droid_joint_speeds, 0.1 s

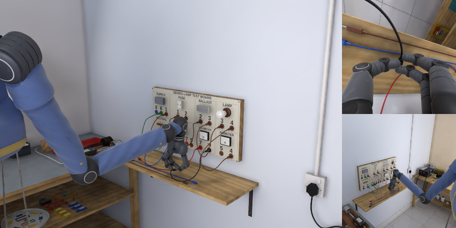R joints 27 2 36 83 -8 -103 -104, 819 -524 857, 16 15 -98, 19 96 18, 0, tips 0 -8 158, 15 16 163, -15 1 158. Torso joints 887. Base. Camera -831 -1059 1577, 92 31 -24, 32 -95 -1

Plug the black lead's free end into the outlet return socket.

[-0.04, -0.03, -0.02, 0.11, 0.03, 0.07, 0.06, 1.00, 0.000, 0.000, 0.000, 0.000, 0.000, 0.000, 0.000, 0.000, 0.000, 0.000, 0.000, 0.000, 0.00]
